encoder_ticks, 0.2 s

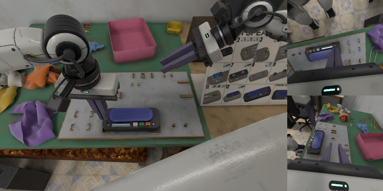R joints 72 83 -76 115 -57 48 -52, 454 -221 186, 31 71 -63, 93 -38 3, 26. L joints 92 18 -91 107 -89 89 -115, 376 19 123, 0 0 -100, 41 91 0, 2. Torso joints 374. Base. Head -21 54. Camera 138 -26 513, 55 -21 -81, -35 -94 0
2869,2987,1180,3351,1394,2593,1456,26,3092,2253,1010,3267,1039,3060,741,2,374,0,0,2048,1814,2664

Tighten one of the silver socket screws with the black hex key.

2873,2987,1183,3352,1394,2598,1461,26,3109,2255,998,3268,1052,3049,1040,0,370,0,0,2048,1813,2663
